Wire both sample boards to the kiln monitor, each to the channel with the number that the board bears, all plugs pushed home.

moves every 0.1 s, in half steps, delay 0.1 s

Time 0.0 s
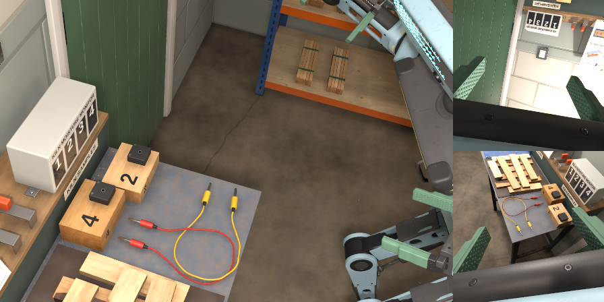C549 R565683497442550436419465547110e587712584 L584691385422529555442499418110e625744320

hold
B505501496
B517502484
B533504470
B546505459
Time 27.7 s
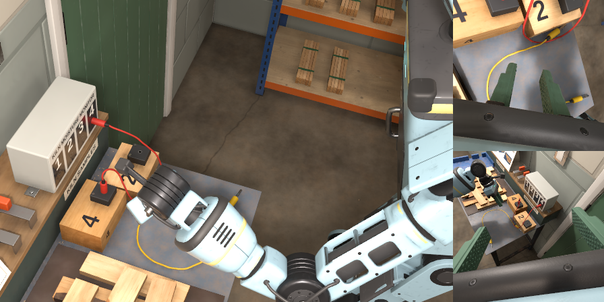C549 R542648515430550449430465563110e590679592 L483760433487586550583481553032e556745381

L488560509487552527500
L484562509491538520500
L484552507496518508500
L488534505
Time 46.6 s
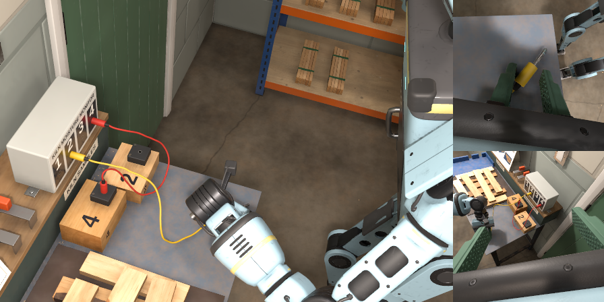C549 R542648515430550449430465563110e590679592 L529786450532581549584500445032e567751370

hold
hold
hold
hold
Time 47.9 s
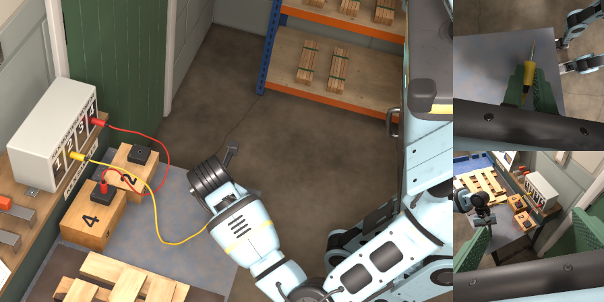C549 R542648514430550449430465563110e590679592 L525772455524589539580504441013e555743378

L449444564460520552500e414418578
L443454563457522556500e420404582
L441464561457522556500e440412591
L439470561457522556500
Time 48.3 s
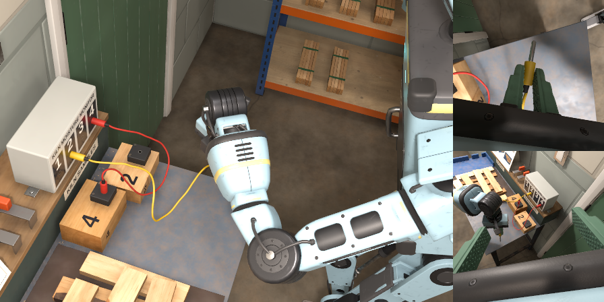C549 R542648515430550449430465563110e590679592 L513761469491599508566512426013e539725397

L437478559459522554500
L433484555457524554500
L428490549457524556500
L424494545459522554500
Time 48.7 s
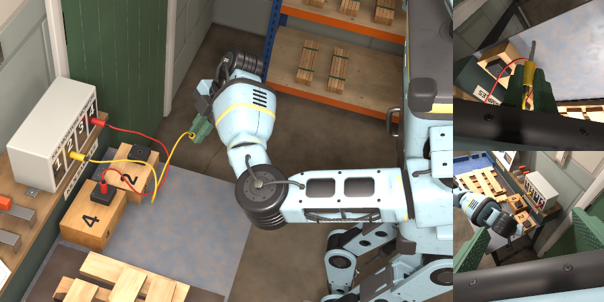C549 R542648515430550449430465563110e590679592 L499756481451586482548509413013e536713417

L420502532466520546500
L417508518474516537500
L424512492485510519500
L439516471
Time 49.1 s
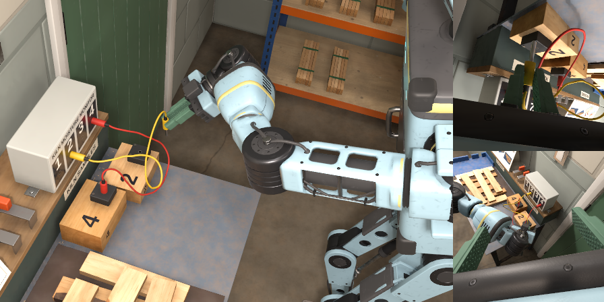C549 R542648515430550449430465563110e590679592 L482756487425560472535500406013e538710427

L458516456
L474512453
L488506459500500500500
L493504468
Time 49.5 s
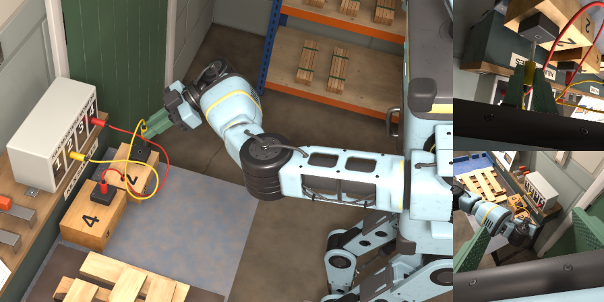C549 R542648514430550449430465563110e590679592 L473758478425560473534500406013e536711419

L497502482
hold
hold
hold
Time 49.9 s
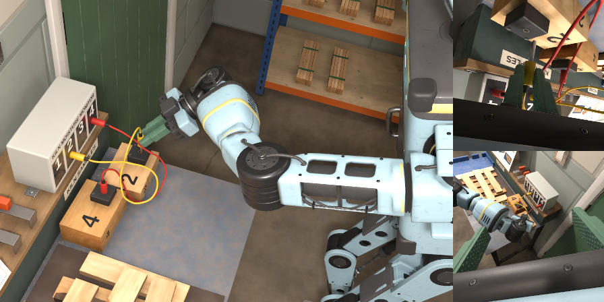C549 R542648515430550449430465563110e590679592 L473758474425560472534499406013e535711417

hold
hold
hold
hold
